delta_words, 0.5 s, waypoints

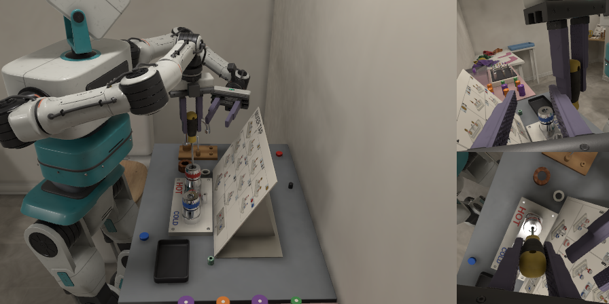R -96 589 1071, 0 100 1, 95 0 32, 32. L -16 573 1092, -29 13 -95, -96 0 29, 52. Base. Camera 840, 2 53 85, 100 -3 0

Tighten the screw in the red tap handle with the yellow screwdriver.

R right 2 down 3 near 1 tipnear 1 cw 68 close 32 L right 0 tipaway 0 B500500500
